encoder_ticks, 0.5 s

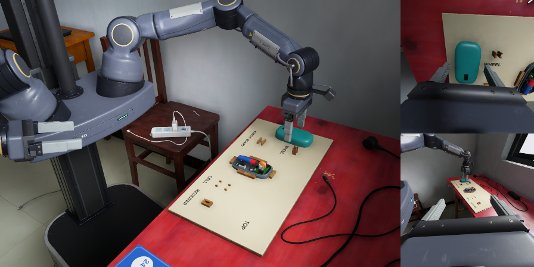R joints 28 21 -9 121 63 76 19, 396 -195 245, 35 91 -21, 93 -31 19, 110. L joints 41 67 51 58 111 -75 16, 596 395 43, 0 1 -100, 13 -99 -1, 83. Torso joints 499. Camera 1050 -440 661, -60 57 -56, 71 70 -5
2366,2290,1944,3421,2770,2907,2261,110,2509,2806,2623,2710,3314,1190,2228,83,499

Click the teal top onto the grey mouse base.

2366,2290,1944,3421,2770,2907,2261,110,2512,2823,2615,2707,3307,1205,2228,53,499
